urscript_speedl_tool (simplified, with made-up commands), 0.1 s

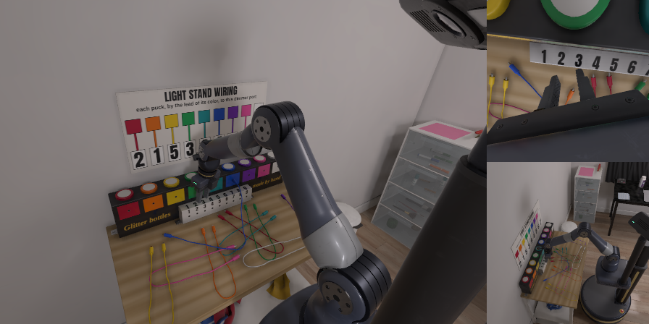R -127 598 777, -17 98 11, 57 1 82, 30. Base. Camera 712, 3 49 87, 100 -5 0

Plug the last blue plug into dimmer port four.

speedl(in_tool([0.066, -0.236, 0.091, 0.16, -0.08, -0.68]), a=5)
rq_move(186)
set_base([0.000, 0.000, 0.00])
